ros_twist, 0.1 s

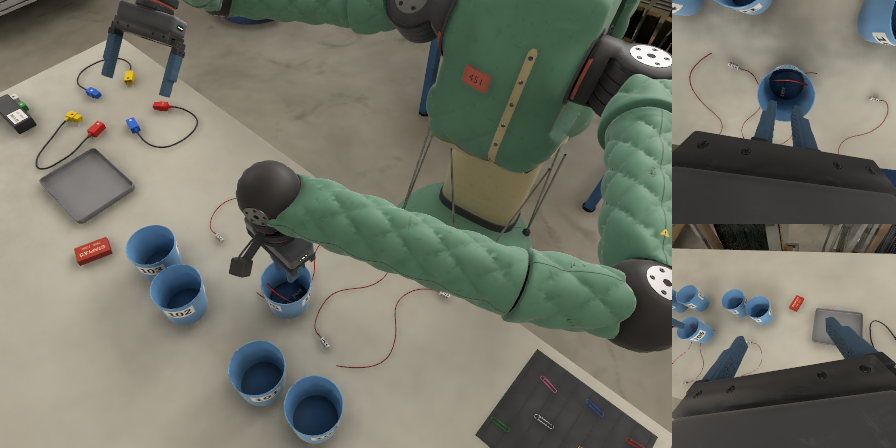R 683 -483 284, 73 13 -67, 22 -97 5, 110. L 763 -96 121, -3 0 -100, -18 -98 0, 22. Camera 1057 221 840, -47 -34 -81, -58 81 0

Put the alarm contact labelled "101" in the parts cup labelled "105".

right_twist: {linear: {x: 0.001, y: 0.001, z: 0.000}, angular: {x: 0.00, y: 0.00, z: 0.00}}
right_gripper: {position: 0.110}
left_twist: {linear: {x: -0.056, y: 0.008, z: 0.094}, angular: {x: -0.14, y: -0.58, z: 0.00}}
left_gripper: {position: 0.022}
